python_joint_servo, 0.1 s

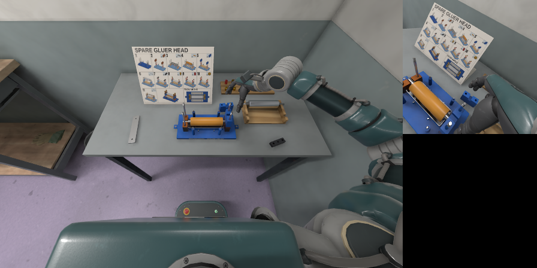R joints 65 62 -66 113 69 -58 41, 536 -142 181, -7 25 -97, 96 27 0, 92, tips 15 -7 124, 24 100 126, 7 101 125, -10 40 66, -21 39 60. Torso joints 701. Base. Head 0 60. Camera 120 -5 606, 50 0 -86, 0 -100 0
arm.servo_j([1.138, 1.076, -1.149, 1.977, 1.211, -1.012, 0.709])
arm.gripper.move(0.092)
arm.move_thumb(0.015, -0.007, 0.124)
arm.move_index(0.024, 0.100, 0.126)
arm.move_middle(0.007, 0.101, 0.125)
arm.move_ring(-0.010, 0.040, 0.066)
arm.move_little(-0.021, 0.039, 0.060)
torso.move(0.701)
base.move(0.000, 0.000, 0.000)
head.move(-0.001, 1.040)

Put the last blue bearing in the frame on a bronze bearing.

arm.servo_j([1.150, 1.033, -1.156, 1.868, 1.334, -1.000, 0.440])
arm.move_thumb(0.015, -0.007, 0.125)
arm.move_little(-0.021, 0.039, 0.059)
